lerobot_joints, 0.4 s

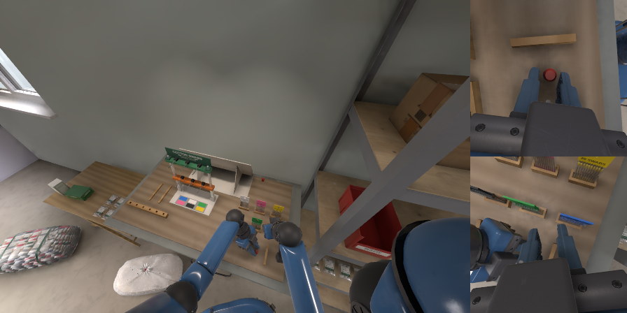R joints 2 -23 134 -1 -82 1, 387 -230 941, 48 -3 -88, -5 -100 1, 24. L joints -40 18 67 30 -87 -97, 351 -160 811, -35 -36 -87, -71 71 0, 26. Torso joints 743. Base. Head -12 44. Camera 111 -17 1673, 71 -14 -69, -20 -98 0
{"right_j1.pos": 2.0, "right_j2.pos": -23.3, "right_j3.pos": 134.1, "right_j4.pos": -0.9, "right_j5.pos": -82.3, "right_j6.pos": 0.7, "right_grip.pos": 26, "left_j1.pos": -40.2, "left_j2.pos": 17.7, "left_j3.pos": 66.6, "left_j4.pos": 30.1, "left_j5.pos": -87.1, "left_j6.pos": -97.0, "left_grip.pos": 28, "t1.pos": 742.6, "forward.pos": 0.0, "left.pos": 0.0, "turn_left.pos": 0.0, "pan.pos": -11.6, "tilt.pos": 43.7}

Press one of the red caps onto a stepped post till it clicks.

{"right_j1.pos": 1.9, "right_j2.pos": -23.3, "right_j3.pos": 134.1, "right_j4.pos": -0.9, "right_j5.pos": -82.3, "right_j6.pos": 0.8, "right_grip.pos": 26, "left_j1.pos": -40.2, "left_j2.pos": 17.5, "left_j3.pos": 68.1, "left_j4.pos": 30.0, "left_j5.pos": -88.3, "left_j6.pos": -96.4, "left_grip.pos": 0, "t1.pos": 742.6, "forward.pos": 0.0, "left.pos": 0.2, "turn_left.pos": 0.0, "pan.pos": -11.5, "tilt.pos": 43.7}
